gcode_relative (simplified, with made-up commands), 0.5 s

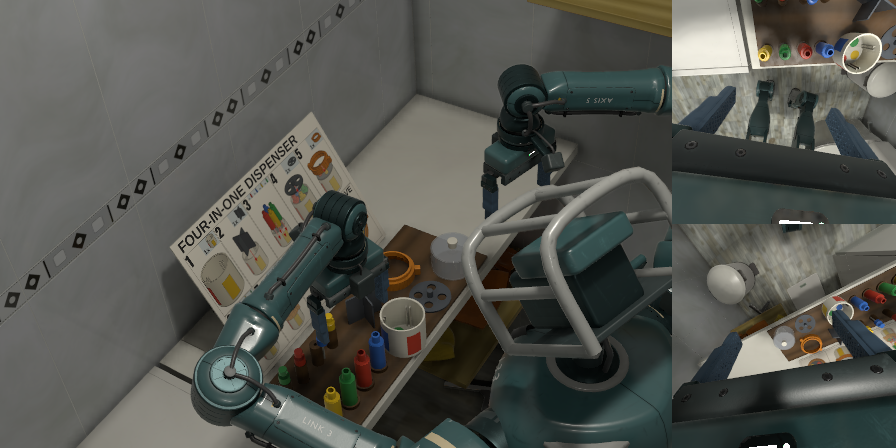R 351 -224 336, 0 0 -100, 0 100 0, 110. L 408 83 257, 0 0 -100, 0 -100 0, 110. Base. Camera -466 706 1450, 60 -42 -68, -64 -76 -9

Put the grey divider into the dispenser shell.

T1 G91 G1 X21.7 Y15.1 Z-22.5 A0.0 B-0.1 C-1.0 S67.4
M100 (base) 0.3 -0.1 0.0
